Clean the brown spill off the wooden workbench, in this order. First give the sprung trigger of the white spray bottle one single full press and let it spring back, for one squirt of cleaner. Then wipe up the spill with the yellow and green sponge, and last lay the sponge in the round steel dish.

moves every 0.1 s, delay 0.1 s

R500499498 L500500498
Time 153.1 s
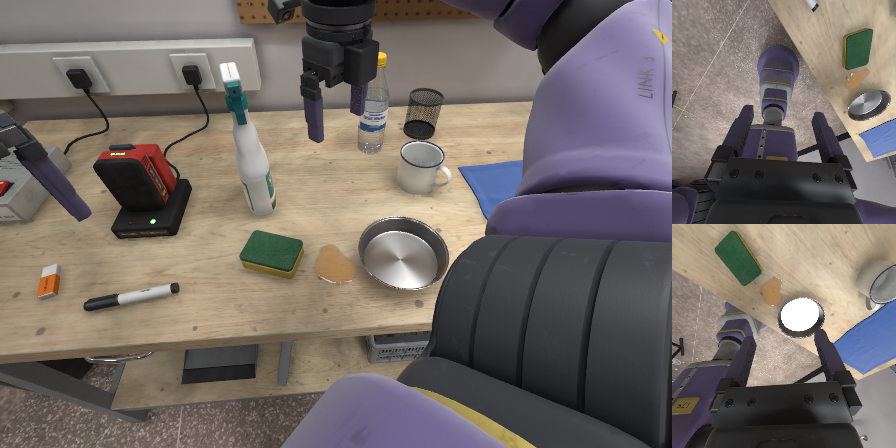C549 R501553336500600500565500576068e550519313 L446542281500600500565500576068e429504228

hold
R498499499499498502500
R494499500498494504500
R490499502497490506500e493503504 L501499498
R486499503496487509500e491504505
R483499505495484512500e490504505
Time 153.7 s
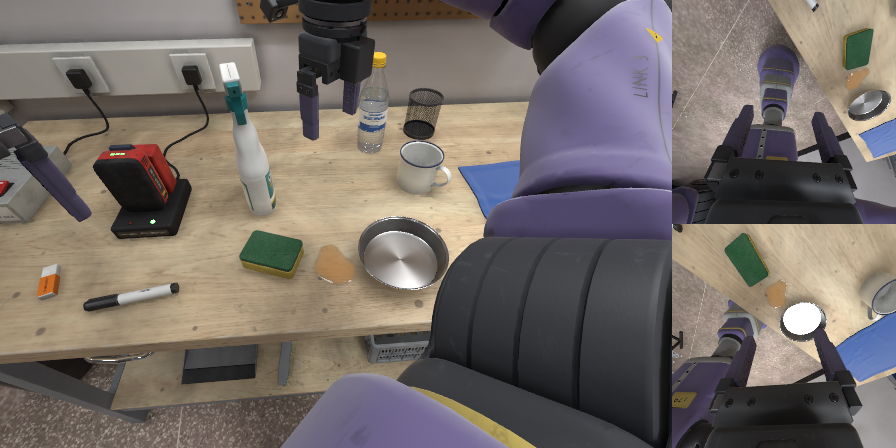C549 R497553337493600495556508582068e548520314 L446542281500600500565500576068e429504228

R480499507495482515500e489508506
R479499508496481519500e490510506
R479500510497481522500e490512506
R479501513499481524500e489514506
R481502516501483526500e488516507
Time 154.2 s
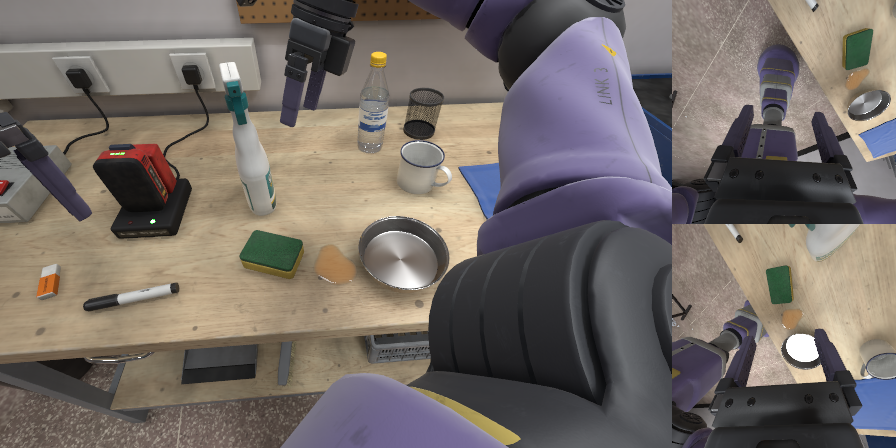C549 R486553343465591480518528594068e544526317 L446542281500600500565500576068e429504228

R485503518503486527500e490518505 Le501501503
R490506520505489526500e492519504 Le501501504
R496508522506493525500e493518502
R501509522508497523500e495519502
R505510522509500520500e497518500
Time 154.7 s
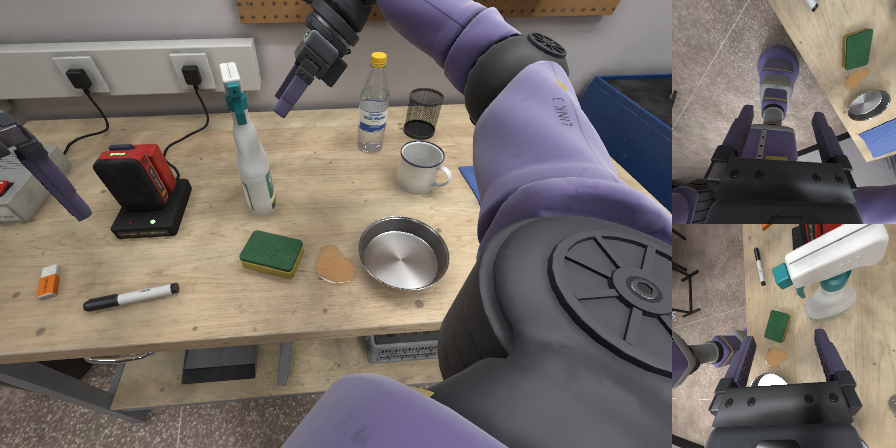C549 R480556355431568474484521597068e541536318 L446542281500600500565500576068e429504228

R508512520509502517500e498515500
R509511517508503514500e497513500
R509509513507503510500e496511500
R508507508505503506500
R505504503503502503500
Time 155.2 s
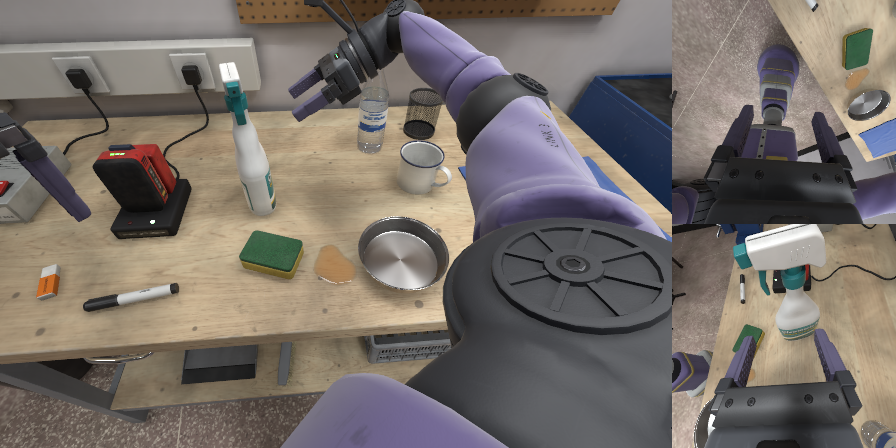C549 R484562365415550485484502599068e542542318 L446542281500600500565500576068e429504228

hold
hold
hold
hold
hold
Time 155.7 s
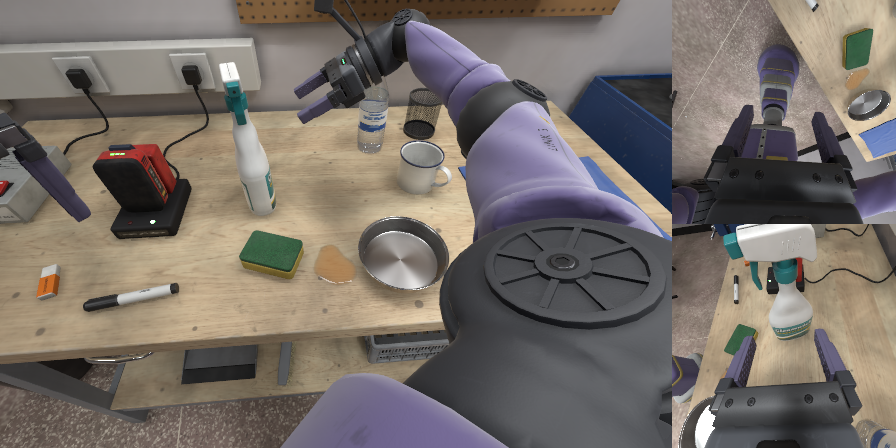C549 R485563366414549487485500599068e542542318 L446542281500600500565500576068e429504228

hold
hold
hold
hold
R493499495
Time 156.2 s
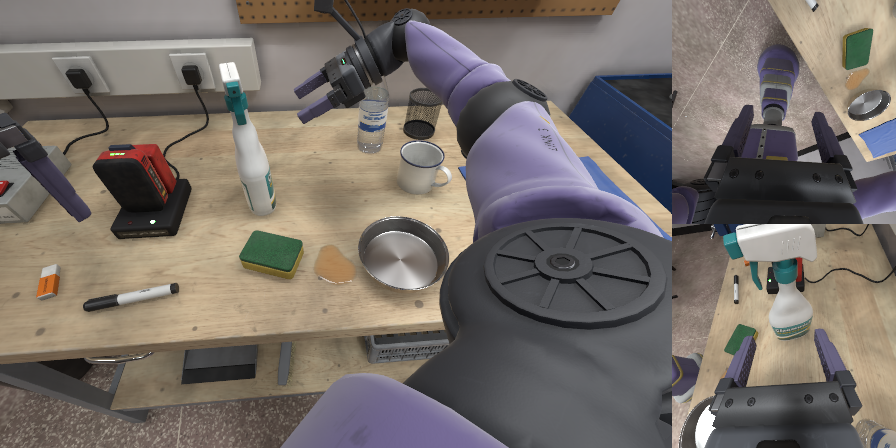C549 R485563366414549487485500599068e542542318 L446542281500600500565500576068e429504228

R485500493
R479500491501501500500
R476499490
R476499490500501501500
R478499491
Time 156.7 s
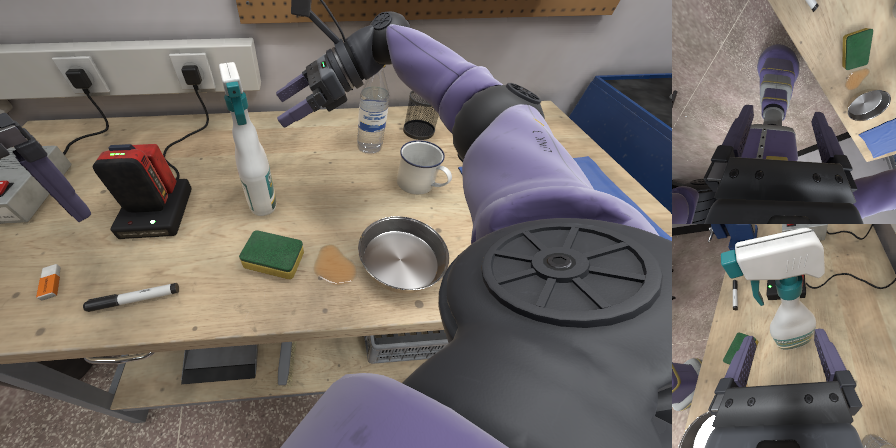C549 R475563364414549488486500599068e540544318 L446542281500600500565500576068e429504228

R481499493
R482499495
R483499495
R484499495
R485498495
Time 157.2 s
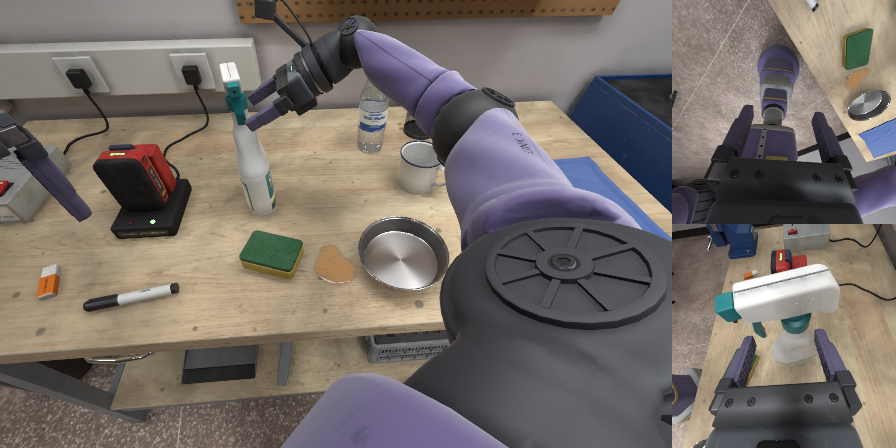C549 R464563362413548488486500599068e535545319 L446542281500600500565500576068e429504228

R487498495
R493499496
R498499497501500500463
R500499500
R500499501
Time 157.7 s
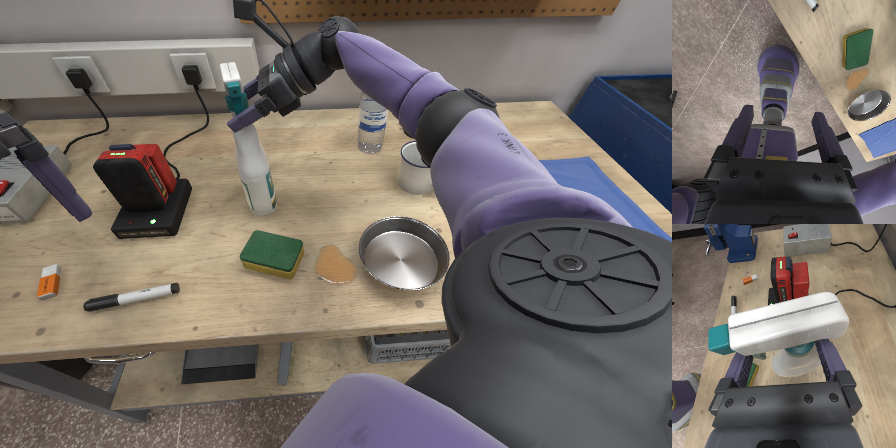C549 R460563361413549488486499599060e532545319 L446542281500600500565500576068e429504228

hold
R501499498
hold
hold
R500499498500501500500
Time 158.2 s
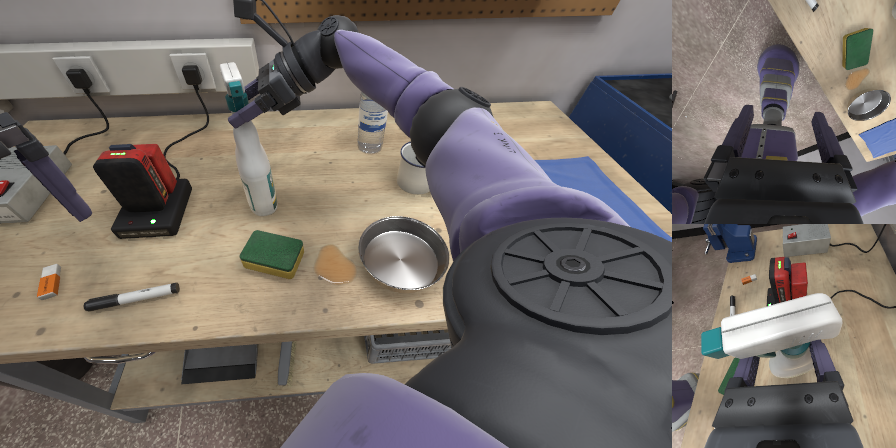C549 R460563362413548488486500599053e531545320 L446542281500600500565500576068e429504228

hold
R501499497500500500500
hold
R501499497500500500515
hold
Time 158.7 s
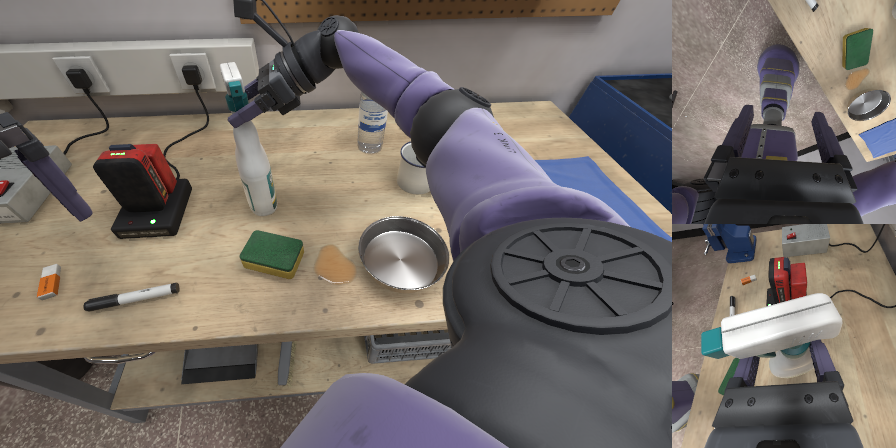C549 R460563362413548489487500599053e531545319 L446542281500600500565500576068e429504228

hold
R500499498
R500499497
R501499494
R501499493
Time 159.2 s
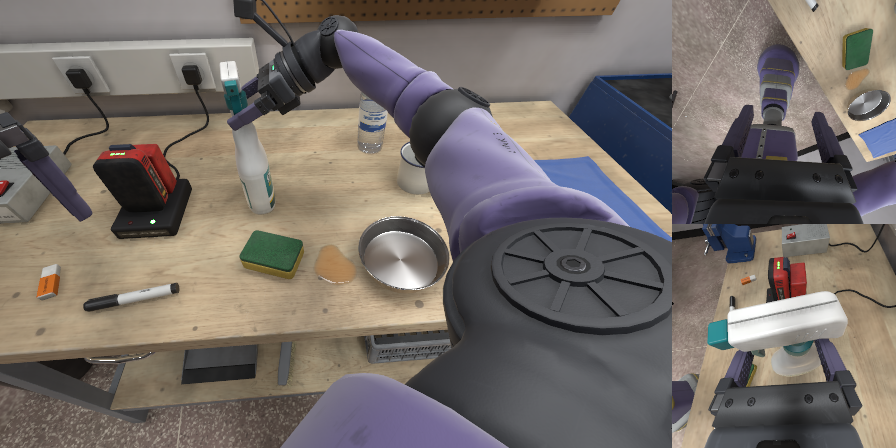C549 R460563362413548489487500599068e532545319 L446542281500600500565500576068e429504228

R501498494
hold
hold
hold
hold
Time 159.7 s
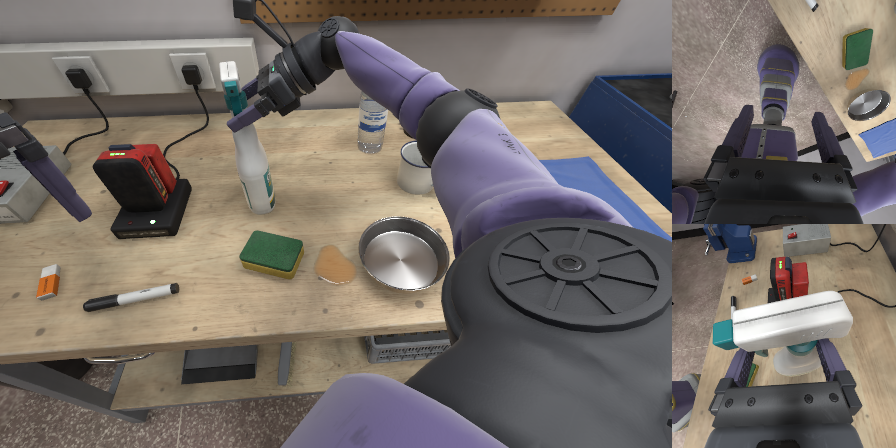C549 R460563361413548489487500599068e532545319 L446542281500600500565500576068e429504228

R501499496
R501498495
R501498494
R501498495
hold
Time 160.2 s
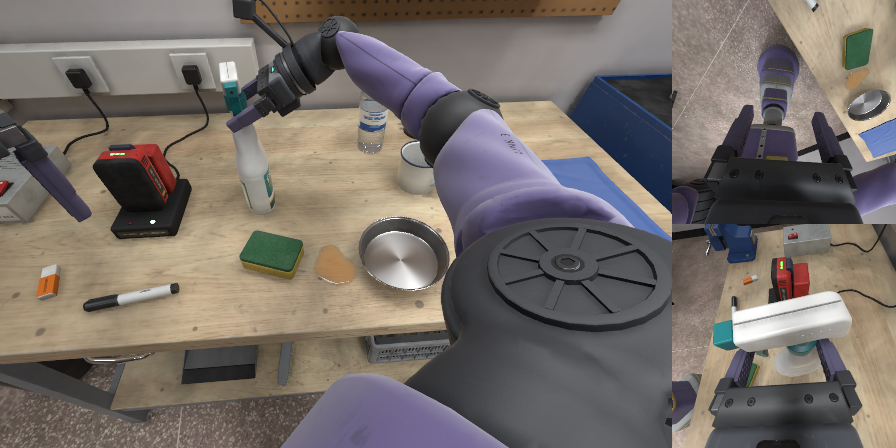C549 R460563360413548489487500599068e533545319 L446542281500600500565500576068e429504228

hold
hold
hold
hold
R501499498
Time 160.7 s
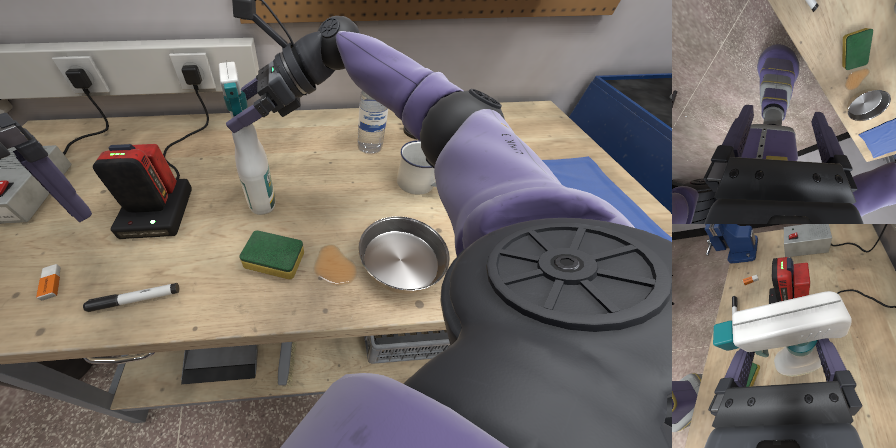C549 R460563360413548489487500599068e533545319 L446542281500600500565500576068e429504228

R501499499
hold
hold
hold
hold
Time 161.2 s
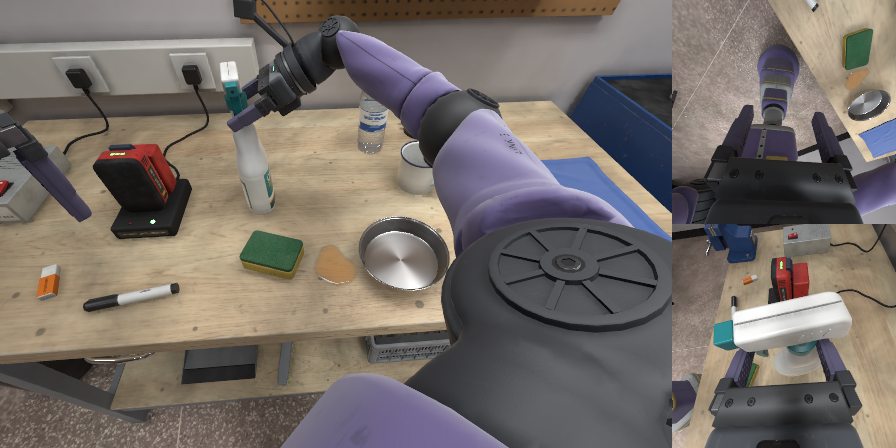C549 R460563361413548488487500599068e533545319 L446542281500600500565500576068e429504228

hold
hold
R500499499
hold
R500498498
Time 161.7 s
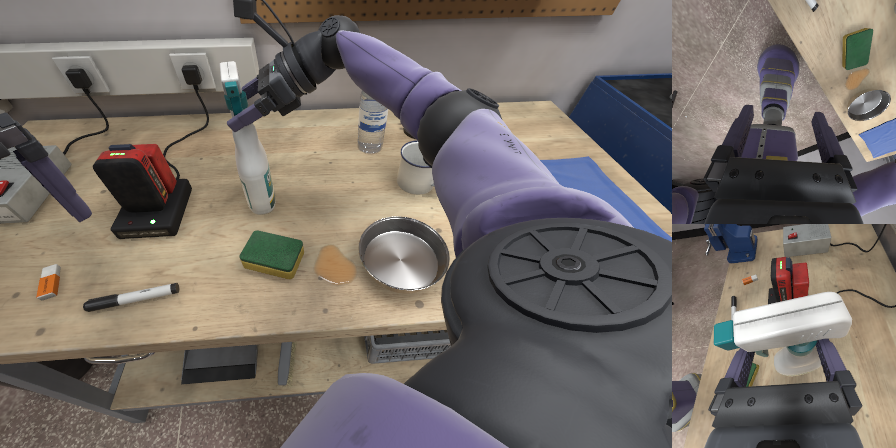C549 R460563361413548488487500599068e532545319 L446542281500600500565500576068e429504228

hold
hold
hold
hold
R501499497
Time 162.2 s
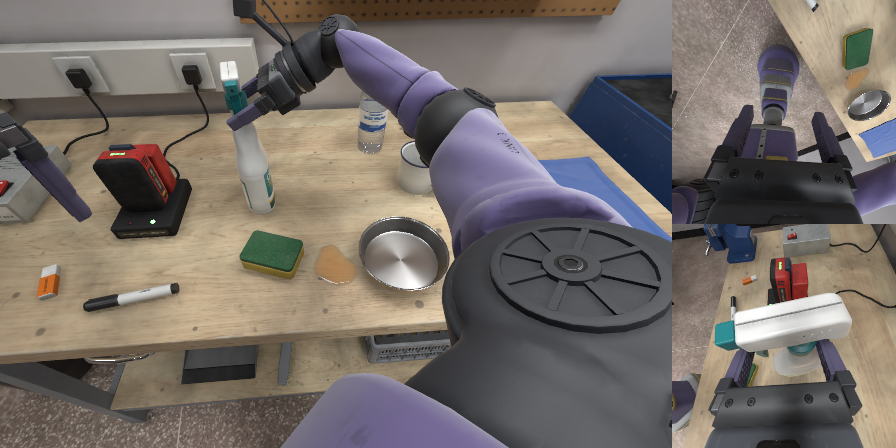C549 R460563361413548488487500599068e532545319 L446542281500600500565500576068e429504228

hold
hold
R500499499
R500499500
hold
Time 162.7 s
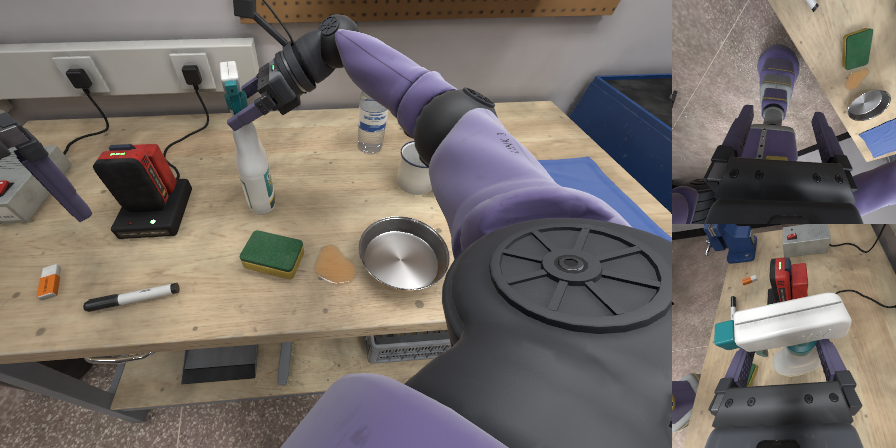C549 R460563362413548489487500599068e531545319 L446542281500600500565500576068e429504228

hold
hold
hold
hold
hold
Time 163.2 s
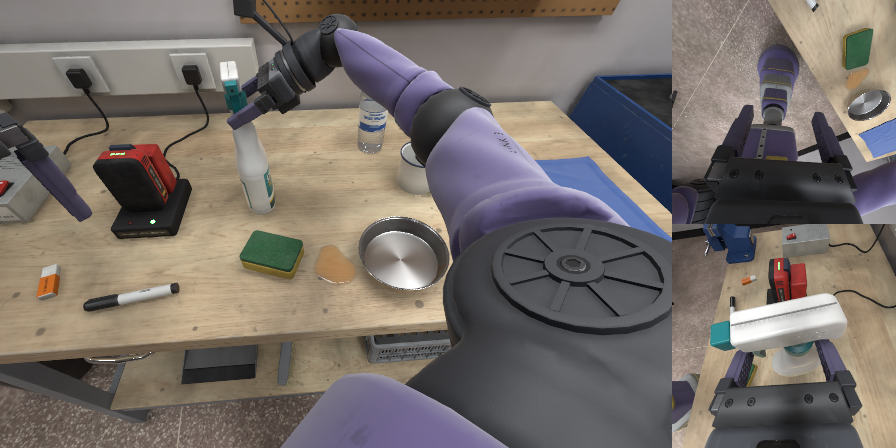C549 R460563362413548488487500599068e531545319 L446542281500600500565500576068e429504228

R510499498
R520499499
R529499501
R533500500500500499500
R529504495500502495500
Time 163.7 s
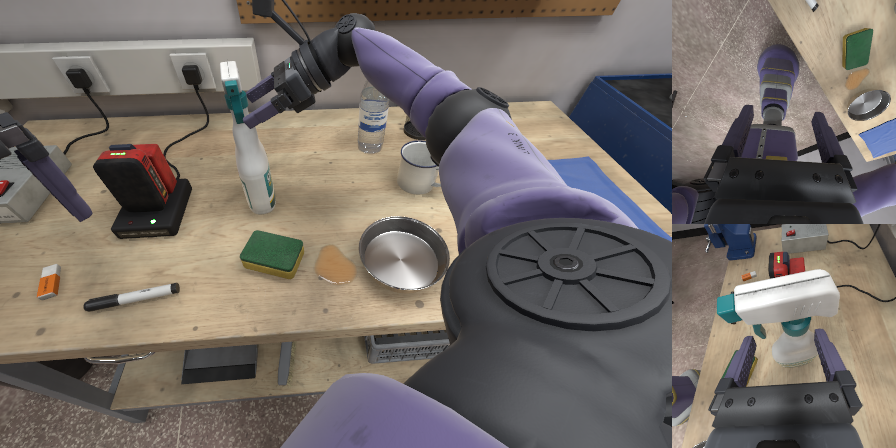C549 R469563363413548489487500599068e538545318 L446542281500600500565500576068e429504228

R521510488499504490500
R510515481499505486500
R502517477499505483500
R500517476499505482500
R500517476499506482500
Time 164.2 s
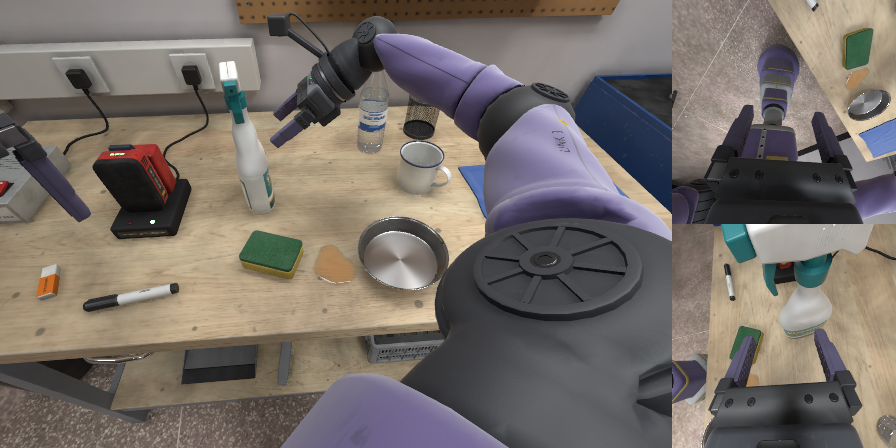C549 R476570356426567494496504600068e549542316 L446542281500600500565500576068e429504228

R500518476499506483500
R500518476499506483500
R500517476498506482500
R500516476498506482500e487501505
R500516476499506482500
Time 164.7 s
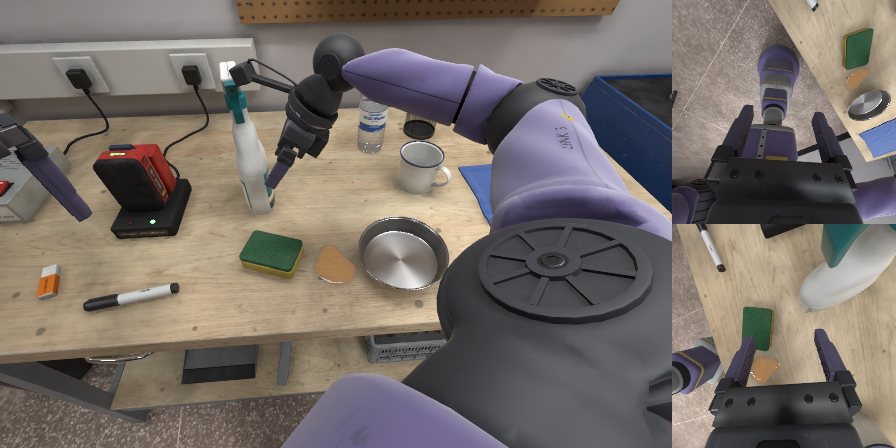C549 R476581344453588500509506599068e547541316 L446542281500600500565500576068e429504228

R500516476499506483500
R500517475498506483500
R500516476498506482500
R500515477499506483500
R500513479499505485500
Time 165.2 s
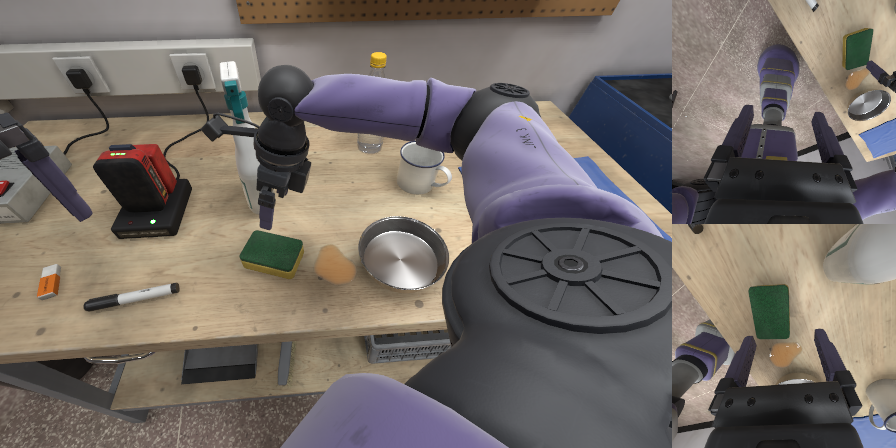C549 R476590331484599501523502597068e537545319 L446542281500600500565500576068e429504228

R501510484499504489500
R501506488499502492500
R501502493500501496500
hold
hold
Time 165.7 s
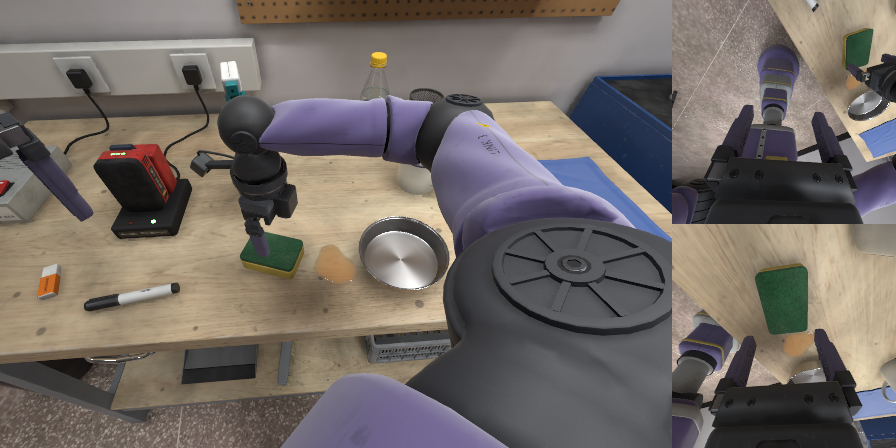C549 R476594326500600501528499596068e532547319 L446542281500600500565500576068e430504228

hold
hold
R500500499
R499500499
R500500499
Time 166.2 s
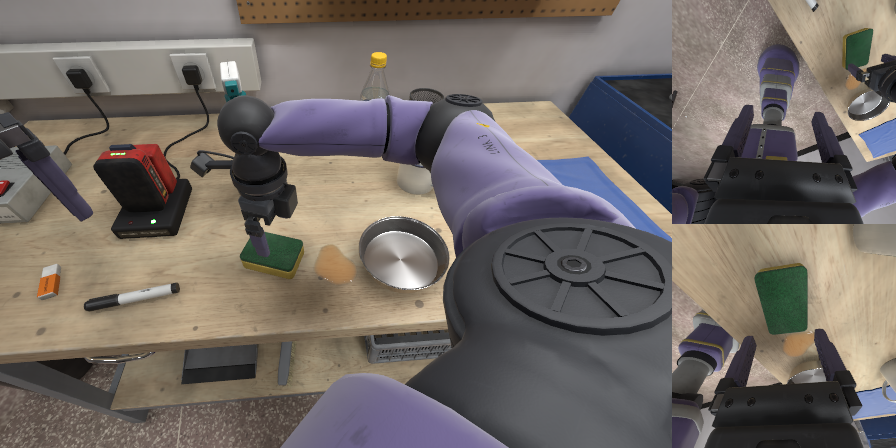C549 R476594326500600501528499596068e532547319 L446542281500600500565500576068e430504228

hold
hold
hold
hold
hold
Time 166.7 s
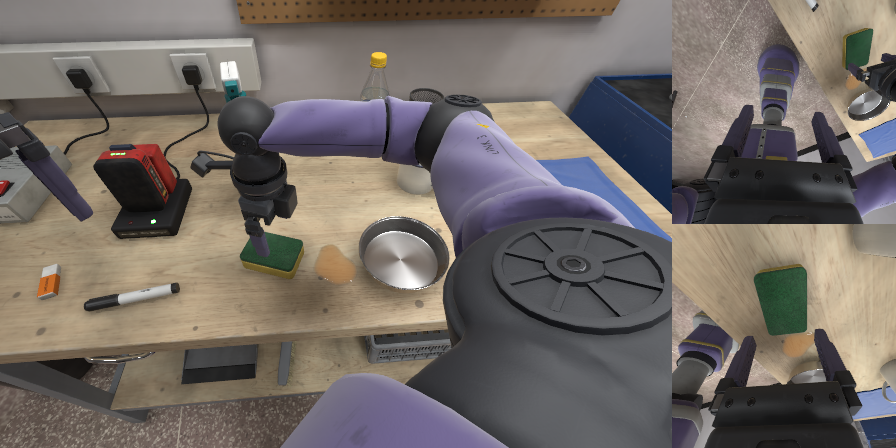C549 R476595326500600501528499596068e532547319 L446542281500600500565500576068e430504228

hold
R498506500
R495514501
R494520501
R494522501500500500500
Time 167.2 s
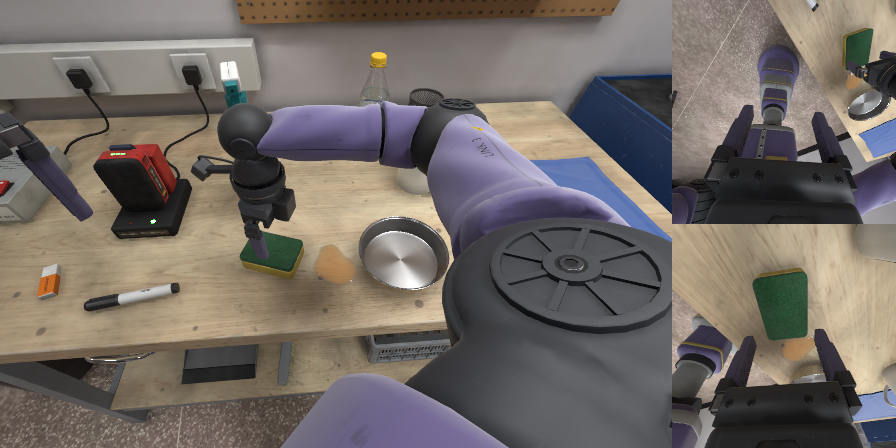C549 R474599327500600500528500596068e530549319 L446542281500600500565500576068e430504228

R497522500
R499520499
R500517499
R500514499
R500507498
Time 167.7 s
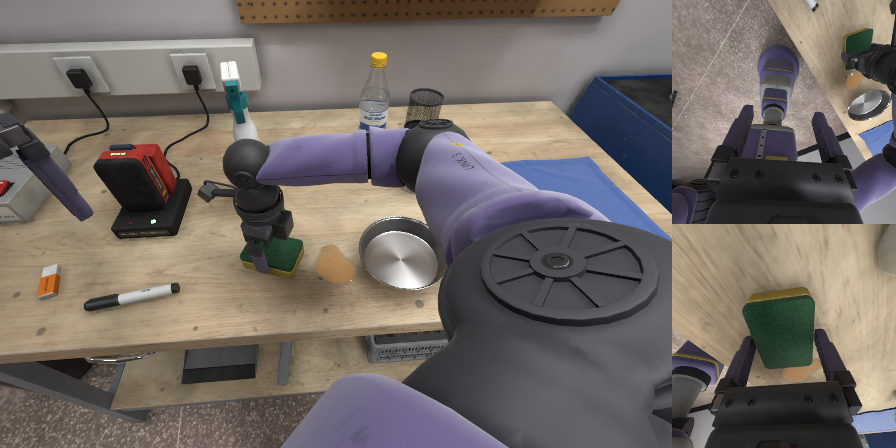C549 R473611327500600500528500596068e527554318 L446542281500600500565500576068e430504228

R501501498
hold
R501499499500500500482
hold
hold
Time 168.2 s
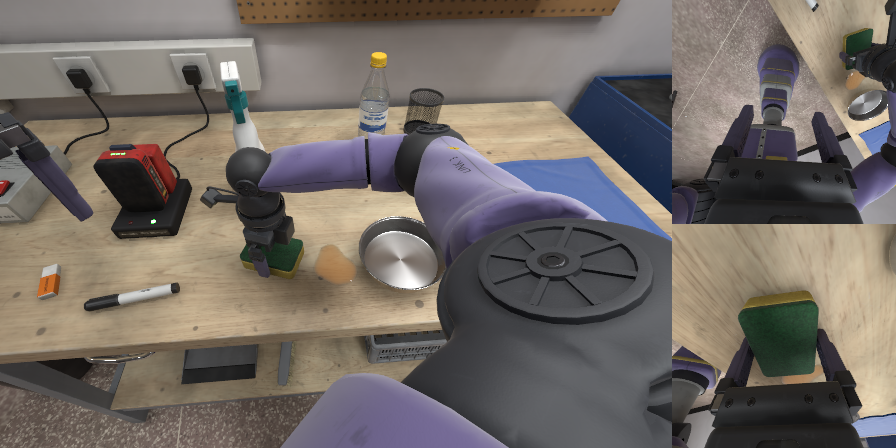C549 R473612328500600500528500596057e528554317 L446542281500600500565500576068e430504228

R500499498500500500497
R500498498
R500491498
R503484500500499500500
R513483505500494500500
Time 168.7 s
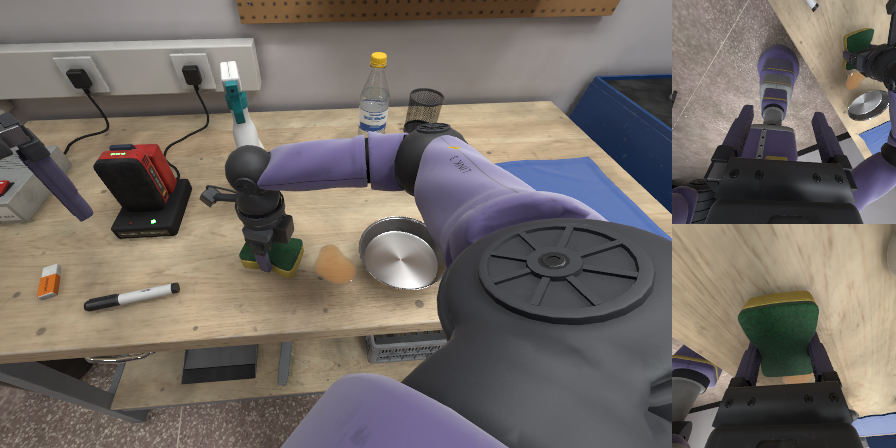C549 R473609328500600500528500596050e528553318 L446542281500600500565500576068e430504228

R524486511500489500500
R533492517500486500500
R538497519500484500500
R537499518500485500500
R532500516501487500500
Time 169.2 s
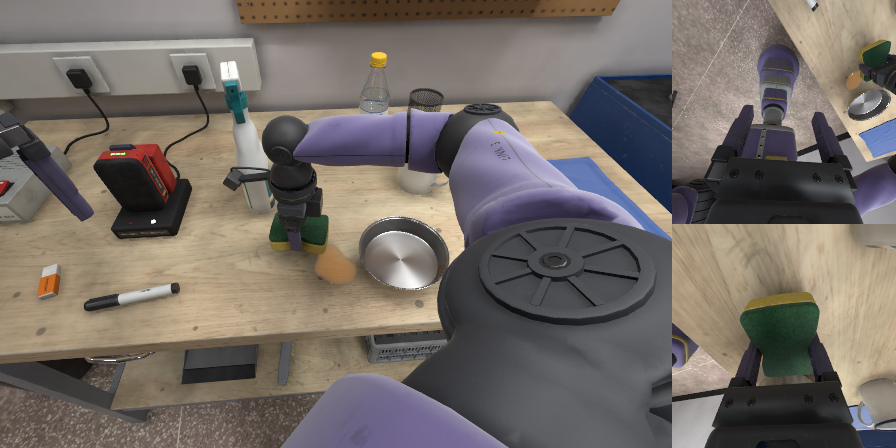C549 R488605336500600500504500600050e542547317 L446542281500600500565500576068e429504228

R520505509501491499500
R509510503500496499500
R503508500
hold
R501499499501500500500
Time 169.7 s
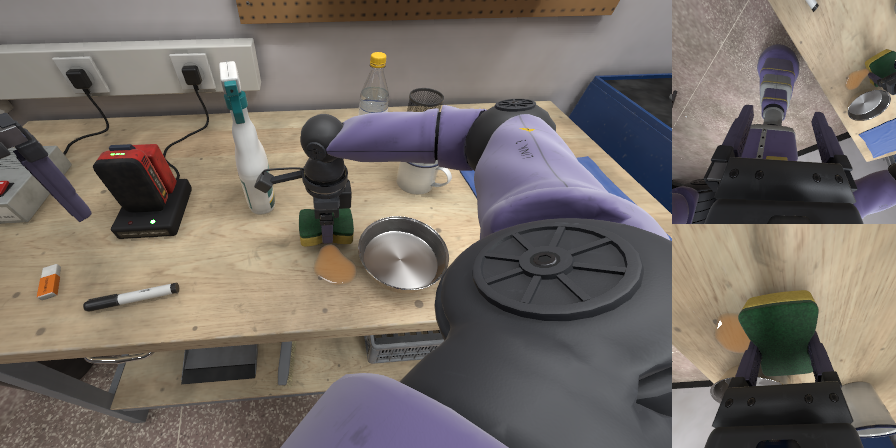C549 R496608340500600499493501600050e545546316 L446542281500600500565500576068e429504228

hold
R500500498
R500506498
R500511497
R501509489
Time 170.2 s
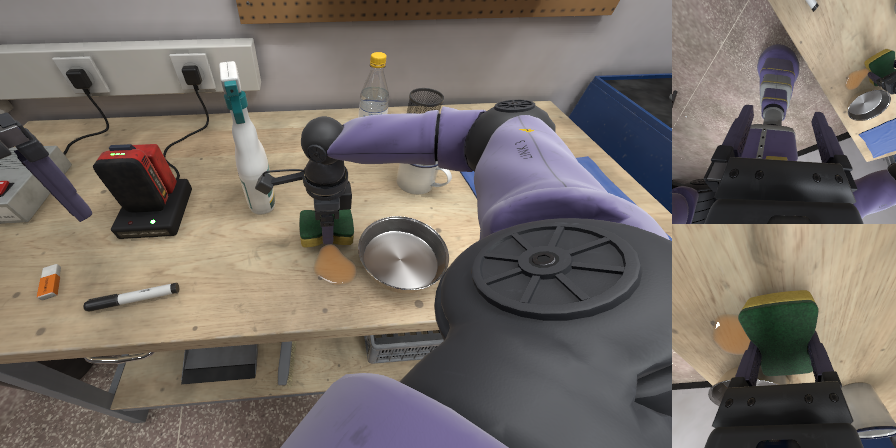C549 R496610340500600500493500600050e545547316 L446542281500600500565500576068e429504228

R502504480
R502501475
R502500472
R503500470
R503501470
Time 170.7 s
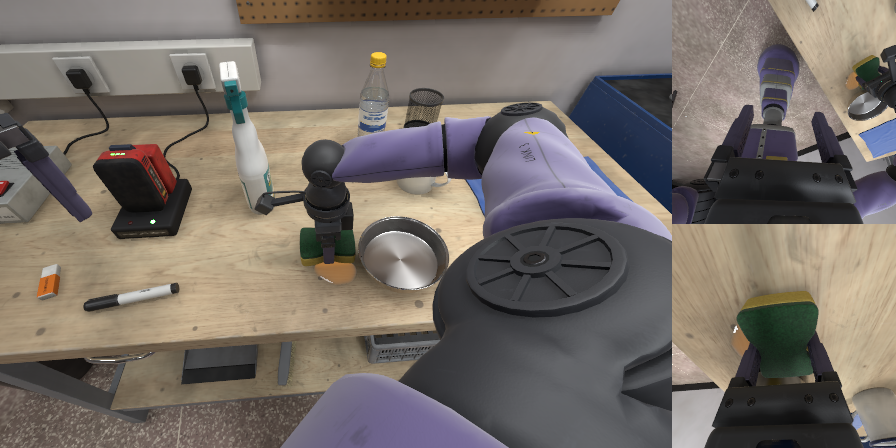C549 R497612329500600501493499600050e549546315 L446542281500600500565500576068e429504228

R502500471
R502500471
R502500472
R502500477
R501500495
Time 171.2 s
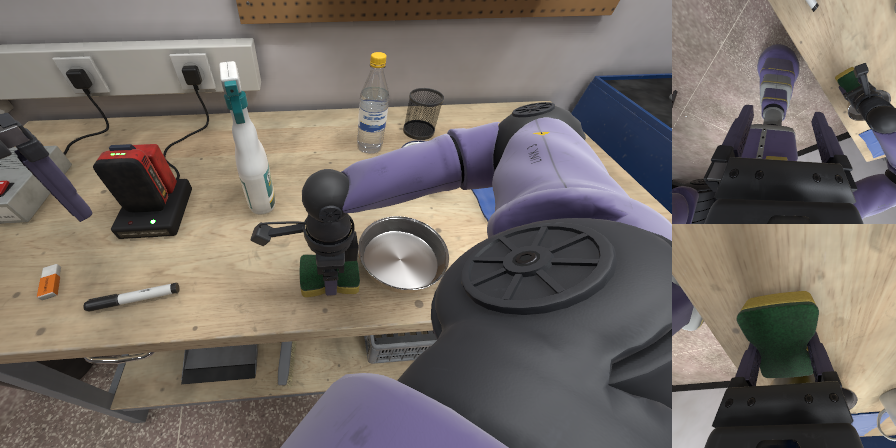C549 R498612315500600501493499600050e551546314 L446542281500600500565500576068e429504228

R499500513
R498500523
R499500527
R499500528e491499504
R498500528
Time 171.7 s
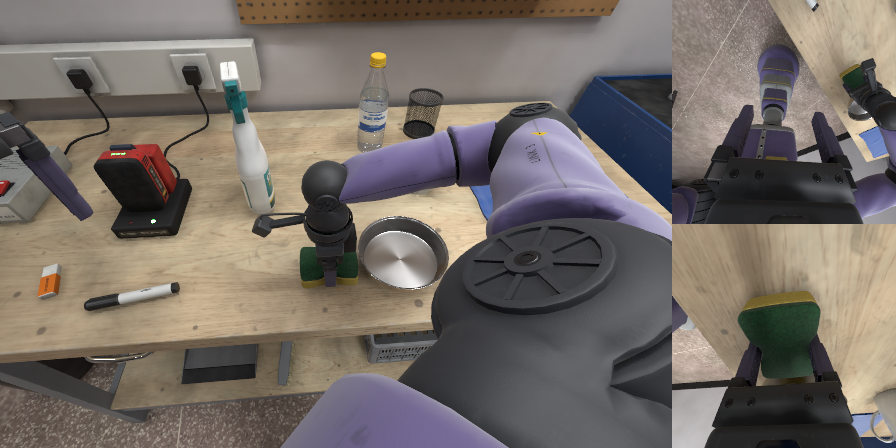C549 R497612325500600500493500600050e549546315 L446542282500600500565500576068e429504229

R498499527
R498495525
R499480515
R501464504
R510459495
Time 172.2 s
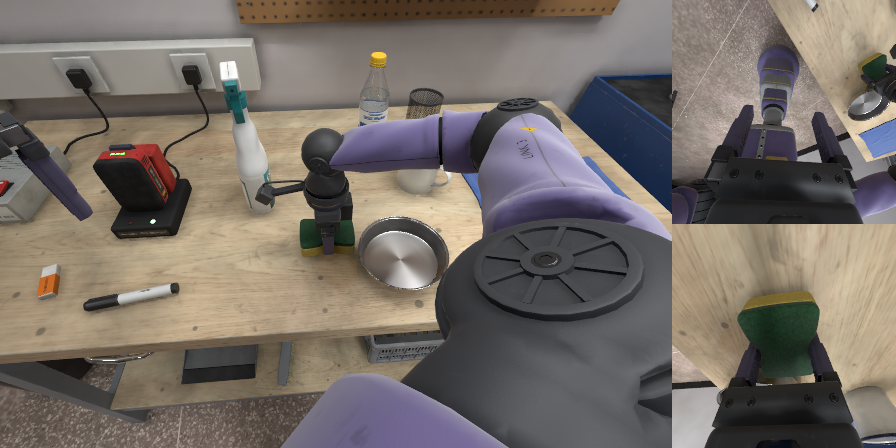C549 R496607336500600500493500600050e548544315 L446542281500600500565500576068e429504228

R520463490
R534479485
R545494482
R548501480
R546502481
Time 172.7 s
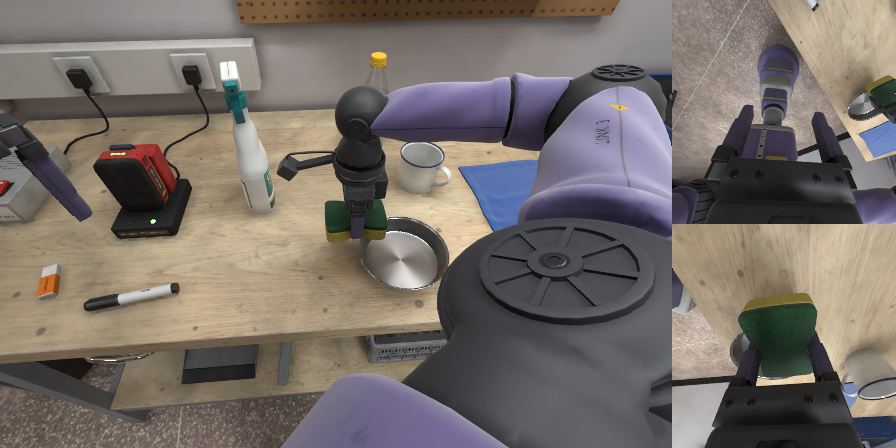C549 R513595331500600501493499600050e565532306 L446542281500600500565500576068e429504228

R536501484
R525500488
R513500493
hold
hold
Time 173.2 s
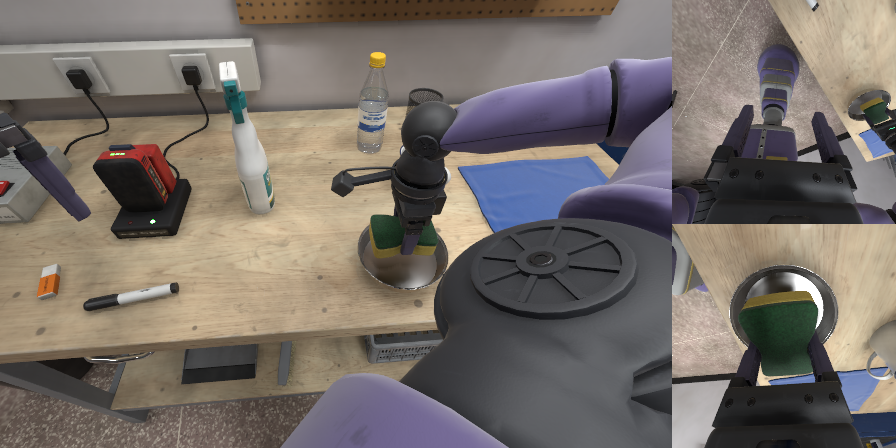C549 R526596325500600500493500600050e571525299 L446542281500600500565500576068e429504229

hold
R501507498
R501515498
R501519498
R500520498
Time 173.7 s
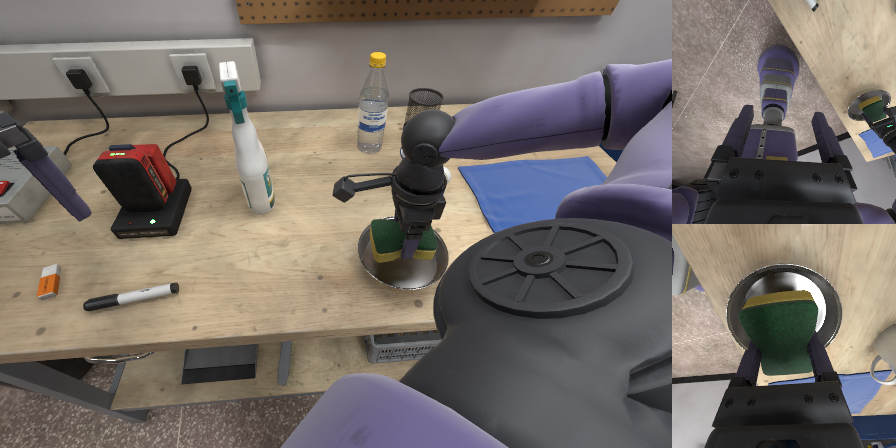C549 R527600325500600500493500600050e570527301 L446542281500600500565500576068e429504228

R501519499
R501515498500500500518
R500508498
hold
hold
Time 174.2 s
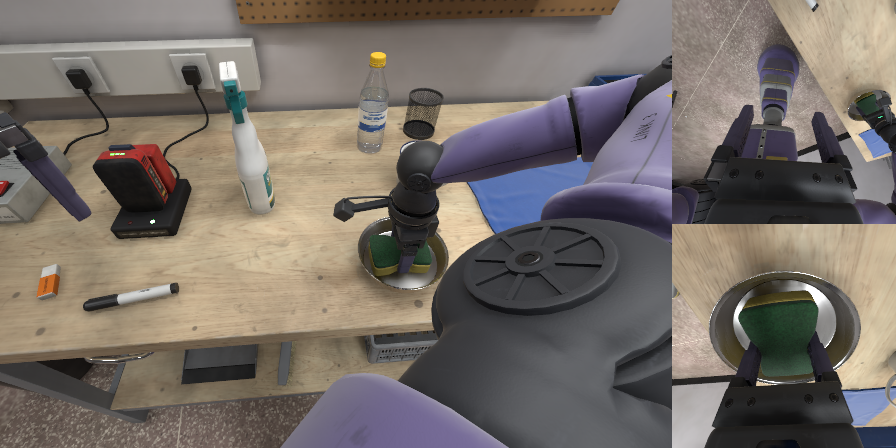C549 R527608325500600500493500600064e568529303 L446542281500600500565500576068e429504228

R500498498
R500490498
R500479499
R501466499e508494490
R501457498e510494487
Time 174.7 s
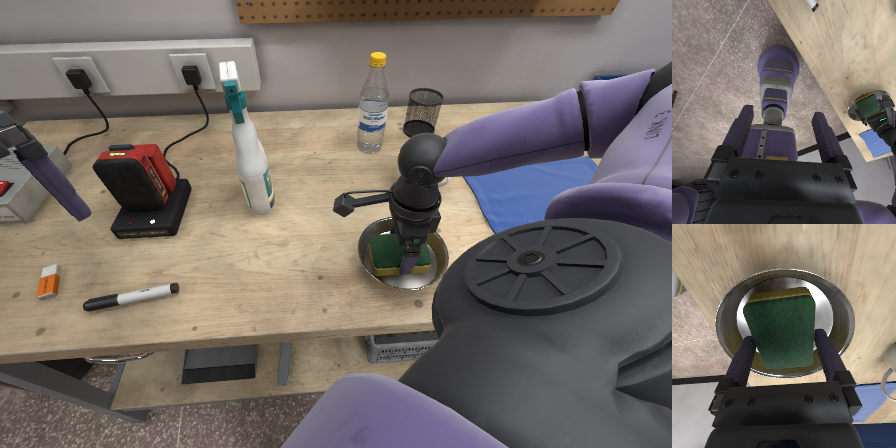C549 R527602325500600500493500600068e570527300 L446542281500600500565500576068e429504228

R500454498
R500455499
R500465499
R500476499
R500487499
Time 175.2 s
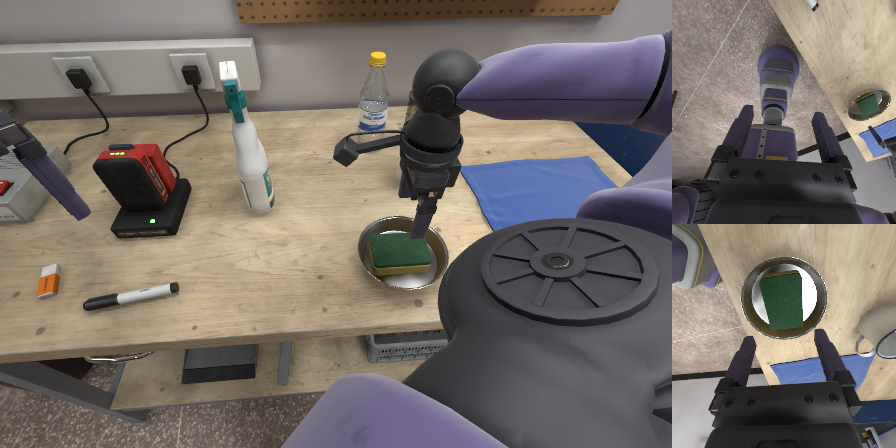C549 R527580325500600500493500600068e574523295 L446542281500600500565500576068e429504229

hold
hold
hold
hold
hold
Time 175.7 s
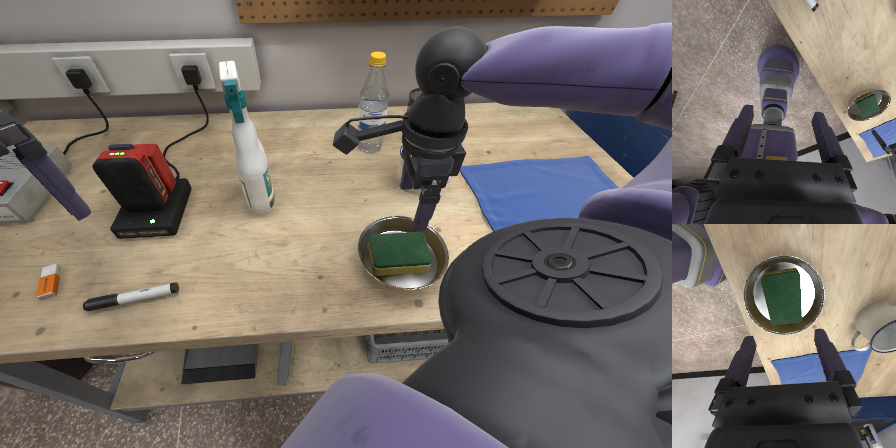C549 R527578325500600500493500600068e574523294 L446542281500600500565500576068e429504228

hold
hold
hold
hold
hold
